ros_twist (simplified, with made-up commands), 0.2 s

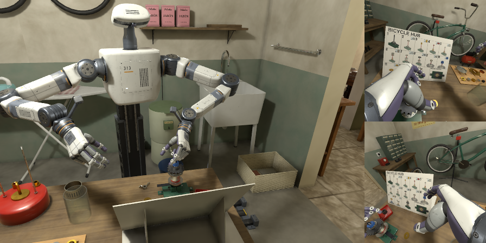R 527 -254 1050, 13 70 -71, 98 -18 0, 80, tips 15 -1 124, 24 94 125, 6 94 125, -10 40 66, -21 39 59. L 502 -6 955, 1 -75 -66, -100 1 -2, 50, tips 15 -2 124, 15 -90 126, 7 -44 74, -10 -40 66, -22 -39 60. Base. Camera 1230 -329 1470, -81 44 -40, 47 88 1

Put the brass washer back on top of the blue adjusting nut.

right_twist: {linear: {x: 0.000, y: 0.000, z: 0.000}, angular: {x: 0.00, y: 0.00, z: 0.00}}
right_gripper: {position: 0.080}
right_thumb: {thumb_x: 0.000, thumb_y: 0.000, thumb_z: 0.000}
right_index: {index_x: 0.000, index_y: 0.000, index_z: 0.000}
right_middle: {middle_x: 0.000, middle_y: 0.000, middle_z: 0.000}
right_ring: {ring_x: 0.000, ring_y: 0.000, ring_z: 0.000}
right_little: {little_x: 0.000, little_y: 0.000, little_z: 0.000}
left_twist: {linear: {x: -0.007, y: -0.174, z: -0.004}, angular: {x: 0.65, y: -0.03, z: -0.14}}
left_gripper: {position: 0.036}
left_thumb: {thumb_x: 0.000, thumb_y: -0.047, thumb_z: -0.065}
left_index: {index_x: 0.000, index_y: 0.050, index_z: -0.075}
left_middle: {middle_x: 0.000, middle_y: 0.000, middle_z: 0.000}
left_ring: {ring_x: 0.000, ring_y: 0.000, ring_z: 0.000}
left_little: {little_x: 0.000, little_y: 0.000, little_z: 0.000}
cmd_vel: {linear: {x: 0.000, y: 0.000}, angular: {z: 0.00}}
